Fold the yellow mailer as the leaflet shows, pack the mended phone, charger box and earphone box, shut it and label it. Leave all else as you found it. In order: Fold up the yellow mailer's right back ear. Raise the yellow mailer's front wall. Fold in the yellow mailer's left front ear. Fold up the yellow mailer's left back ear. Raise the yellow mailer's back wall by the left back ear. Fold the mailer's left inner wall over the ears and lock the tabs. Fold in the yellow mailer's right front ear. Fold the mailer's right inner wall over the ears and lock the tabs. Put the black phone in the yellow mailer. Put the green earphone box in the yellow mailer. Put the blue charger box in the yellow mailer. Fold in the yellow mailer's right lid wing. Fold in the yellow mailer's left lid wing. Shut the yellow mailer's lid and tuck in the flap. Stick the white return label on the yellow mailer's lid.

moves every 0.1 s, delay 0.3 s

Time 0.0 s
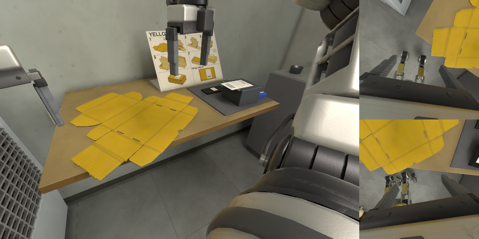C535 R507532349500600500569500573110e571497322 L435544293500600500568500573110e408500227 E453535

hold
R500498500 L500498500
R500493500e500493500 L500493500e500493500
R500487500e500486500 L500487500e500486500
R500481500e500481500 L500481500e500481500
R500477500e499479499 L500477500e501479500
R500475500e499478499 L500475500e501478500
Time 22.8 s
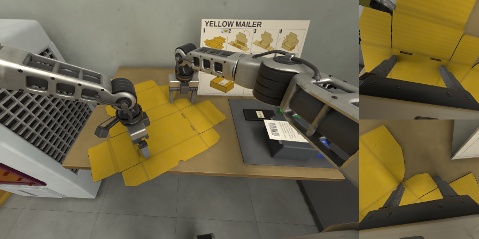C550 R502616369494600506599505509081e550548311 L466616317500600500452500588110e410522293 E494550

R491484496494500511500
R489484495493500511500
R488484494493500510500
R485484493494500510500
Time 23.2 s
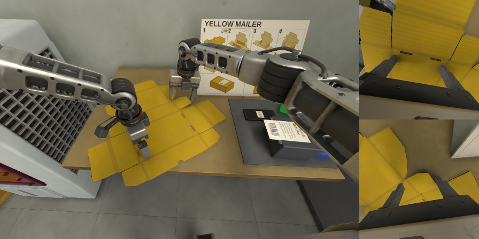C550 R501611369486599502599514508081e552547312 L465616317500600500452500588110e410522293 E494550

R482485491494500510500
R478488489495500508500
R476493487497500505489
R475501486
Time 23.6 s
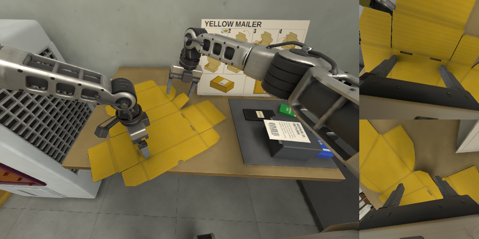C550 R498603367474596494596527507081e554545312 L465616317500600500452500588110e410522293 E494550

R477509488499500503490
R481518489499500501500
R485523491501500499491
R488524493502500499500
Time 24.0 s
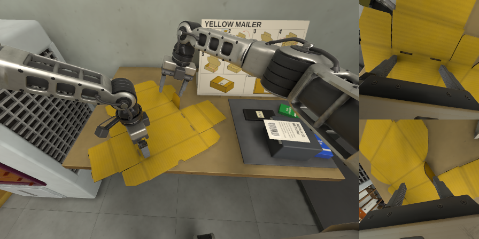C550 R489598362469595491595531506060e553544313 L466616318500600500452500587110e410522294 E494550

R492523495502500498500
R494523497
R497520497500500499500
R504512494501497497500
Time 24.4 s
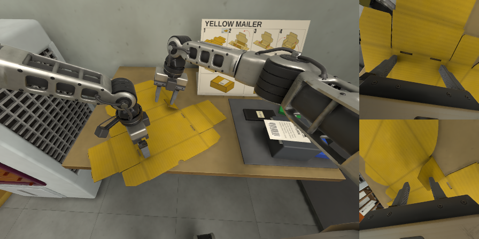C550 R484607358471595493595529507050e551547312 L466616317500600500452500587110e410522293 E494550

R510503489503493495500
R514500486503492494500
R514498487503491494500
R511499491502491495500
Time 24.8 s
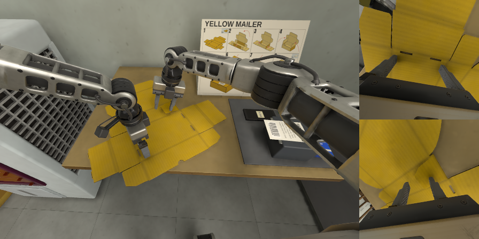C550 R483613355475597494596526511050e550550311 L466616317500600500452500587110e410522293 E494550

R509500494501491496500
R507501495501490496500
R508501495501490496500
R508501495501490497500
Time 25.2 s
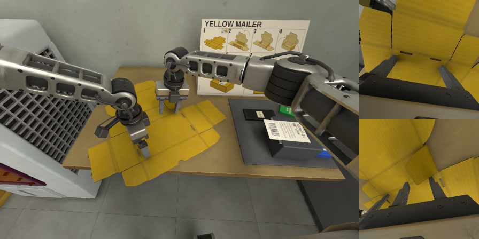C550 R489612349484599496595517524050e556548311 L466616317500600500452500587110e410522293 E494550

R508501496501490497500
R507501496501490496500
R507501496501491496540 L502510499500500500471
R507501500501495493540 L510497493
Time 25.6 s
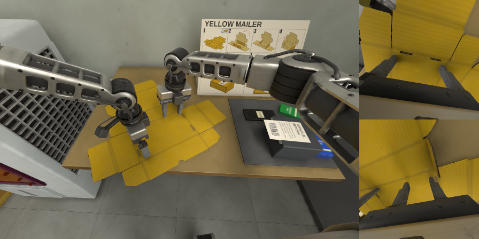C550 R492612346489599496591511539050e559547312 L466616317500600500452500587110e410522293 E494550

R506501504501498489540 L520484485
R502500505497499489520 L533481478
R499500504491500492500 L542490474
R498503504488500493500 L548498479501500500500
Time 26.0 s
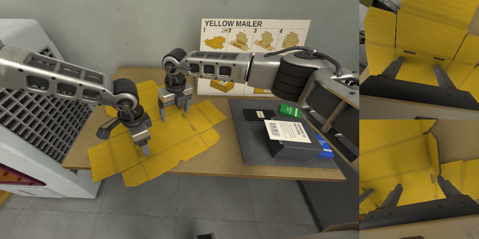C551 R495612345499600497587503548091e559546311 L469615314500600499451501587081e411522293 E494550

R498505503489500494500 L551500488502500501500e548499513
R498507501493500496500 L552501500504500502500
R500510500 L548503509505500503500
R502517499 L530512508
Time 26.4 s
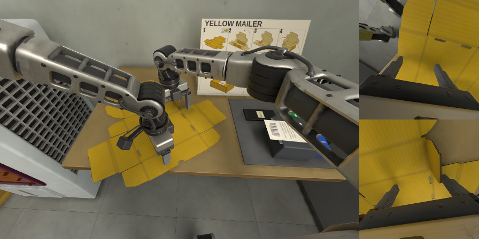C550 R495613347512598484587498549110e546545311 L487610305500600501451499587081e423519297 E494550

R503522497 L509519504
R503522497 L497515506
R503521496 L494506510
R504521495 L493502514
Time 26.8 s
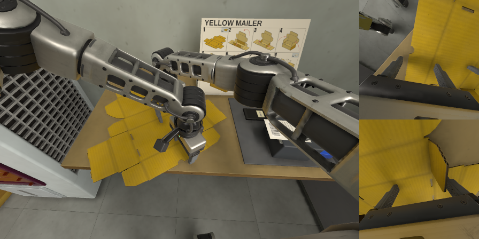C550 R494615347512597480587499549110e538547310 L503613307496600506451493587081e443521301 E494550

R505521493 L492501516
L493497513
L493491512
L493486513504500502500
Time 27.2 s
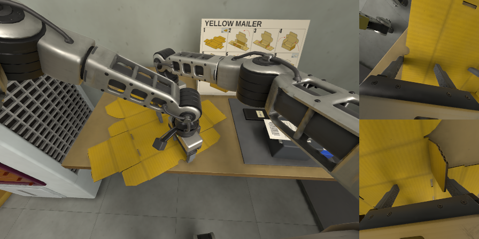C550 R495615348511598481587500549110e540547310 L502616310497600505452494587082e442524302 E494550

L492485513
L492485514505499502500
L492486515505499503500
L493490514
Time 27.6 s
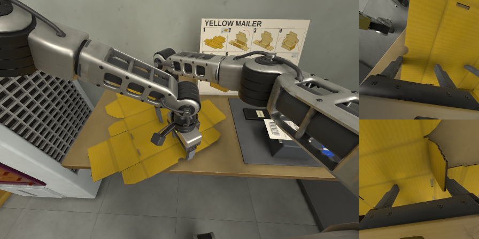C550 R495615348510598482587500549110e541547311 L502612311497600505452494588083e440522302 E494550

L494496511
R504521495 L499503503
R503521496 L503509495
L506512490501500500500
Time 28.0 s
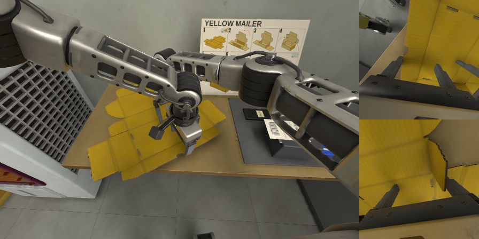C550 R495615348510598482587500549110e541547311 L501606313496600507452492587082e440518301 E494550

L508511487499500499500
L504507493
hold
hold
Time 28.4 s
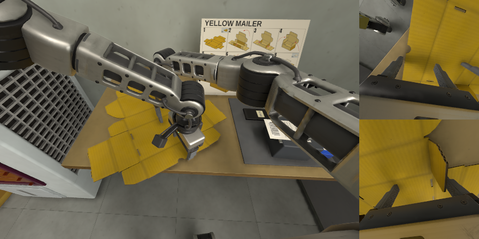C550 R495615348511597481587500549110e540547311 L503610309496600509452490587081e442519301 E494550

L500501502
hold
hold
L500501503
L500502504
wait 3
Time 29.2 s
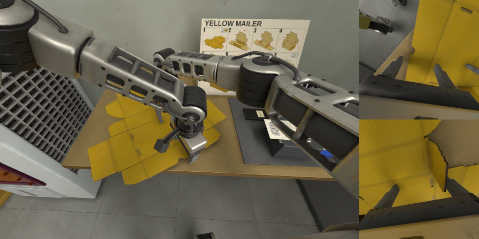C550 R495615348511597480587500549110e540547310 L503611308496600508452491587081e443520301 E494550

R502506498501500498500 L484502493499500500500
R503494498503500499500 L468504484e475489497
R505491494507500502500 L462503480499500499500
R507493488511500505500 L463502478
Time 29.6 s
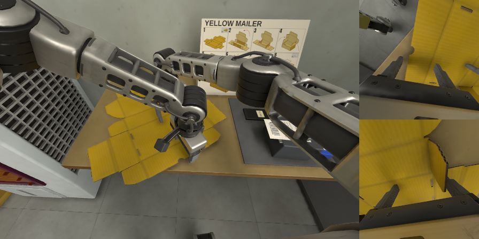C550 R495615348511597481587500549110e540547310 L503611308496600508452491587081e443520301 E494550

R509499485512500506500 L464503478499500500500
R508503486511500506500 L466504481
R505506491507500504500 L477508490499500500500
R502510496 L490510500
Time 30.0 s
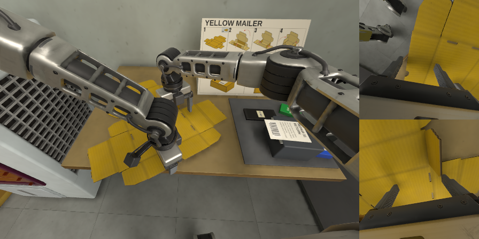C550 R497613343507600493587498549110e552545312 L487612298497600507452492587081e431517299 E494550

R501517499 L496508507
R501522498 L495503509
R501522498 L495496509503500502500
L495491509507500504500
